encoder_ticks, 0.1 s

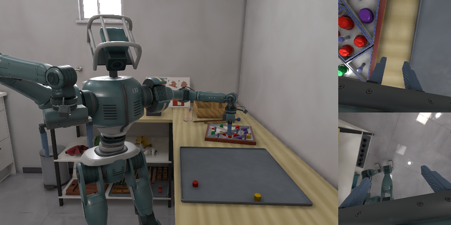R joints -21 128 34 112 -55 83 -141, 382 -291 291, 0 0 -100, 0 -100 0, 110. L joints 110 122 -105 94 -100 93 17, 172 655 90, 0 0 -100, 69 -72 0, 36. Torso joints 440. Base. Camera 1091 -431 583, -79 55 -26, 57 82 1
1806,3509,2435,3327,1428,2993,440,110,3298,3437,853,3119,909,3101,2238,36,440,0,0,2048

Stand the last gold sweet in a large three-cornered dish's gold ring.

1806,3509,2435,3327,1428,2993,439,110,3326,3384,807,3167,916,3096,2344,36,440,0,0,2048
